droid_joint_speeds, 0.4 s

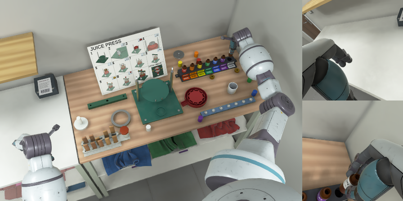R joints -23 61 55 61 36 -64 39, 204 -1119 123, 0 0 -100, 9 -100 0, 18, tips 21 39 153, 34 78 155, 9 77 154. L joints 69 13 -48 86 27 -94 45, 808 -34 291, 0 0 -100, -100 0 0, 119, tips 21 13 152, 30 -130 154, 6 -130 154. Torso joints 568. Base. Camera 157 163 1406, 23 -48 -84, -91 -41 -1

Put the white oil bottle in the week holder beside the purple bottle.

[0.00, -0.03, 0.00, 0.02, -0.04, 0.05, 0.03, 0.97, 0.000, 0.000, 0.000, 0.000, 0.000, 0.000, 0.000, 0.000, 0.000, 0.00, 0.00, 0.00, -0.01, 0.00, 0.00, 0.00, 0.00, 0.000, 0.000, 0.000, 0.000, 0.000, 0.000, 0.000, 0.000, 0.000, 0.000, 0.000, 0.000, 0.000]
